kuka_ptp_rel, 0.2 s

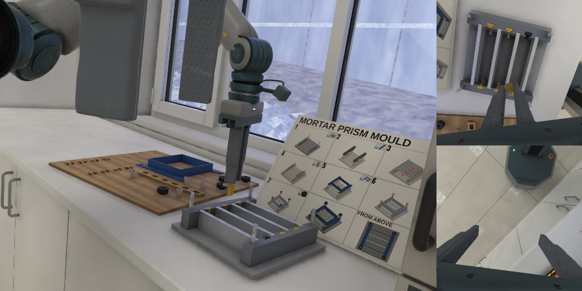R joints 116 38 -85 111 -63 101 -103, 496 -164 347, 0 0 -100, 0 100 0, 128. L joints -27 130 7 123 -70 53 25, 459 429 140, -1 2 -100, -24 -97 -2, 17. Torso joints 740. Base. Camera 575 -384 361, -19 96 -19, 97 21 13

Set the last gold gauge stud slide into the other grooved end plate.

R: PTP_REL {A1 0.03, A2 -0.03, A3 0.01, A4 0.04, A5 0.03, A6 0.00, A7 0.07}
L: PTP_REL {A1 -7.96, A2 4.22, A3 8.46, A4 -4.76, A5 1.85, A6 0.41, A7 -7.11}
L: GRIP(0.0)
